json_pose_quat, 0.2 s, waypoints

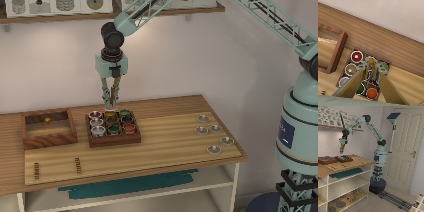R 927 -202 134, 2 -19 -98, -98 -22 2, 12. Camera 1190 1565 1066, -24 -85 -47, -97 26 2
{"arm": {"position": [0.927, -0.202, 0.134], "rotation": [0.069, 0.778, -0.621, 0.070], "gripper": 0.012}}

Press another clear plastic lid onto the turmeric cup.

{"arm": {"position": [0.930, -0.205, 0.127], "rotation": [0.067, 0.778, -0.619, 0.084], "gripper": 0.000}}
